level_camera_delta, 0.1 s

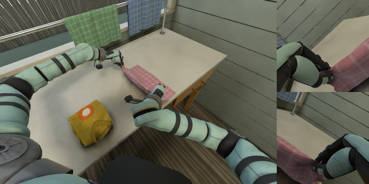R 65 418 310, 1 87 50, 65 -39 66, 0, tips 14 30 104, 17 43 105, 3 41 107. L -110 419 530, 37 92 14, -74 39 -55, 0, tips 13 -28 105, 19 -38 104, 3 -36 105. Base. Head 17 46. Camera 1361, -3 80 61, 100 4 0

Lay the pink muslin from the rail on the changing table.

R487514489499500501500t500515495i499490495m501491495 L487513490499500501500t502484494i497510495m502504497 B500500500
